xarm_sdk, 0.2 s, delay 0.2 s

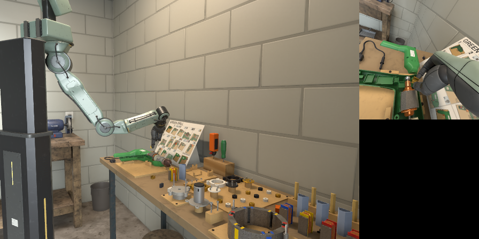R 552 -277 116, -6 16 -98, 85 53 3, 3, tips 20 41 148, 21 72 150, 8 54 76, -14 51 67. Base. Camera -816 -1155 431, 89 44 -9, 45 -89 1
arm.set_servo_cartesian([551.9, -277.1, 115.6, 178.0, -9.7, 122.5])
arm.set_gripper_position(21)
arm.move_thumb(19.7, 41.4, 148.2)
arm.move_index(21.4, 72.2, 149.7)
arm.move_middle(8.0, 54.4, 75.7)
arm.move_ring(-14.3, 51.4, 67.0)
base.move(0.0, 0.0, 0.0)

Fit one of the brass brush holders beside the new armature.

arm.set_servo_cartesian([565.2, -274.9, 111.8, 177.9, -9.8, 140.0])
arm.set_gripper_position(4)
arm.move_thumb(20.8, 51.8, 145.3)
arm.move_index(23.3, 62.0, 146.8)
arm.move_middle(7.9, 53.6, 76.3)
arm.move_ring(-14.3, 51.4, 66.9)
